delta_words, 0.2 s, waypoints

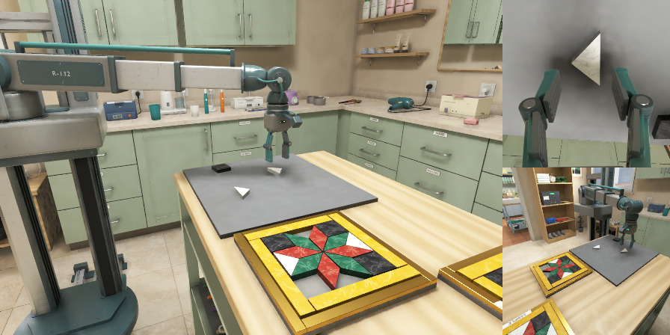R 74 277 888, 0 100 0, -86 0 -51, 50. Base. Camera 346, -1 33 94, 100 3 0

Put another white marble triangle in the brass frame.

R down 24 tipaway 0 B500500500
